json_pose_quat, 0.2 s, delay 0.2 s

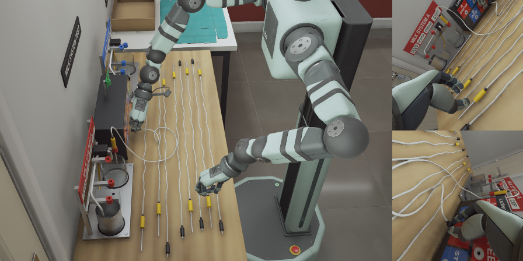R 570 24 45, 33 -5 -94, 14 99 -1, 0, tips 12 28 104, 14 45 105, 6 37 56, -9 32 49. L 335 347 75, -1 1 -100, -100 1 1, 21, tips 13 -22 104, 20 -57 105, 5 -56 105, -9 -33 55. Base. Camera 437 1112 1039, -6 -73 -68, -100 7 1
{"right": {"position": [0.570, 0.024, 0.045], "rotation": [0.168, 0.066, 0.983, -0.016], "gripper": 0.000, "thumb": [0.012, 0.028, 0.104], "index": [0.014, 0.045, 0.105], "middle": [0.006, 0.037, 0.056], "ring": [-0.009, 0.032, 0.049]}, "left": {"position": [0.335, 0.347, 0.075], "rotation": [0.001, -0.704, 0.710, 0.008], "gripper": 0.021, "thumb": [0.013, -0.022, 0.104], "index": [0.020, -0.057, 0.105], "middle": [0.005, -0.056, 0.105], "ring": [-0.009, -0.033, 0.055]}, "base": [0.000, 0.000, 0.000]}

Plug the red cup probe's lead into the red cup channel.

{"right": {"position": [0.576, 0.024, 0.044], "rotation": [0.171, 0.067, 0.983, -0.017], "thumb": [0.015, 0.049, 0.096], "index": [0.018, 0.025, 0.095]}, "left": {"position": [0.336, 0.347, 0.074], "gripper": 0.022}}
